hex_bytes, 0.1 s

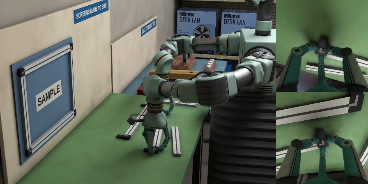R 109 718 1850, 0 100 1, 81 -1 58, 25, tips 0 -19 145, 19 12 146, -17 12 146. L 60 717 1469, 0 100 -1, -66 0 75, 26, tips 0 18 146, 20 -12 146, -17 -13 146. Base. Camera 1581, 0 32 95, 100 0 0

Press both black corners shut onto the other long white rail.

8008008008017FE816ECF8008008008008008008008008008008008007FD7FD7ECECC8008008007FA7F3802800800800800800800
